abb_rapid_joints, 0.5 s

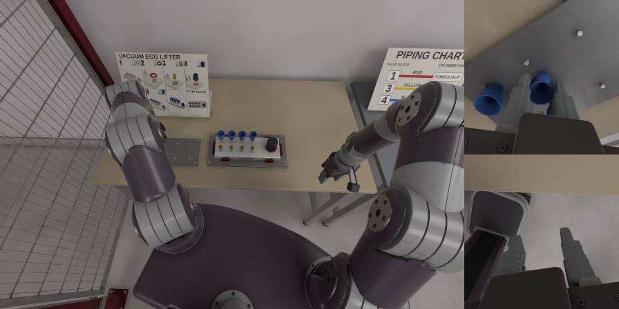R joints 0 34 23 105 0 18 -32, 421 -188 173, 0 0 -100, 53 -85 0, 44. L joints 46 64 27 59 0 30 -68, 386 524 46, -1 0 -100, -37 -93 1, 28. Torso joints 884. Base. Camera 5 26 893, 46 18 -87, 36 -93 0
T_ROB_R: MoveAbsJ [0.0,34.4,23.2,104.5,-0.3,17.7,-31.8], vmax, fine, tool0;
T_ROB_R: g_MoveTo 43.8;
T_ROB_L: MoveAbsJ [45.8,64.4,26.9,58.6,-0.2,30.4,-67.5], vmax, fine, tool0;
T_ROB_L: g_MoveTo 27.9;
Set_torso [884.3];
Set_base [0.0,0.0,0.0];

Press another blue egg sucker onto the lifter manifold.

T_ROB_R: MoveAbsJ [0.0,34.4,23.2,104.5,-0.3,17.8,-31.8], vmax, fine, tool0;
T_ROB_L: MoveAbsJ [37.6,49.2,31.8,71.6,-0.2,27.7,-59.9], vmax, fine, tool0;
T_ROB_L: g_MoveTo 27.2;
Set_base [0.1,-0.1,0.0];
